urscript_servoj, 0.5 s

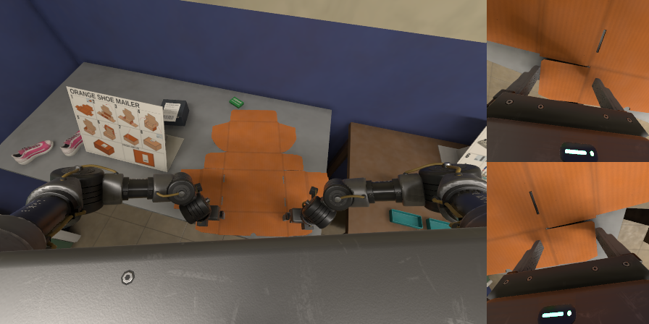R joints 40 39 -102 105 -41 -52 139, 304 -230 26, 15 3 -99, -7 -100 -4, 101. L joints 43 22 -100 96 -54 -51 145, 332 122 26, 13 -5 -99, -8 -100 4, 101. Torso joints 945. Base. Camera 116 -3 842, 48 -2 -87, -5 -100 0
servoj([0.7047, 0.6805, -1.7800, 1.8282, -0.7096, -0.9063, 2.4345]) # right
rq_move(21) # right
servoj([0.7575, 0.3885, -1.7502, 1.6741, -0.9411, -0.8870, 2.5359]) # left
rq_move(21) # left
set_torso([0.945])
set_base([0.000, 0.000, 0.0000])

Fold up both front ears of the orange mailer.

servoj([0.7026, 0.7012, -1.7563, 1.8557, -0.7243, -0.9024, 2.4310]) # right
rq_move(23) # right
servoj([0.7571, 0.4082, -1.7307, 1.7046, -0.9550, -0.8865, 2.5384]) # left
rq_move(23) # left
set_torso([0.946])
